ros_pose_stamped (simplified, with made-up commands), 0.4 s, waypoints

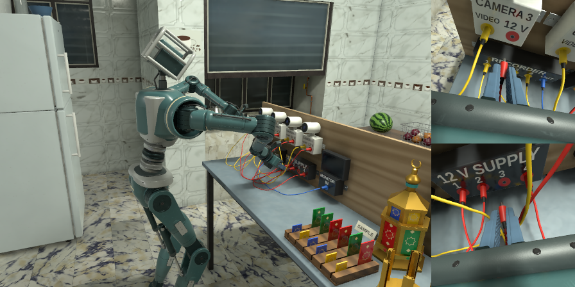R 571 -255 93, 78 -11 -61, -15 -99 -1, 11. L 634 91 216, 79 -6 -61, -9 -100 -1, 11. Base. Camera -463 -1346 663, 48 83 -29, 87 -50 0
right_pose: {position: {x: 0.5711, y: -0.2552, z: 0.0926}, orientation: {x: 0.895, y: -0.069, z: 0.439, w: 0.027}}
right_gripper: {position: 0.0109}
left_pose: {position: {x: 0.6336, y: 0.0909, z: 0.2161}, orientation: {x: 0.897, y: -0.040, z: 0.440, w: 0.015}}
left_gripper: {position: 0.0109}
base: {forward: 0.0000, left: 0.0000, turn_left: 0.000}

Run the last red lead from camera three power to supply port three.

right_pose: {position: {x: 0.6075, y: -0.2700, z: 0.0758}, orientation: {x: 0.893, y: -0.071, z: 0.443, w: 0.028}}
right_gripper: {position: 0.0002}
left_pose: {position: {x: 0.6606, y: 0.0866, z: 0.2213}, orientation: {x: 0.895, y: -0.071, z: 0.439, w: 0.030}}
left_gripper: {position: 0.0000}
base: {forward: 0.0003, left: 0.0000, turn_left: 0.000}
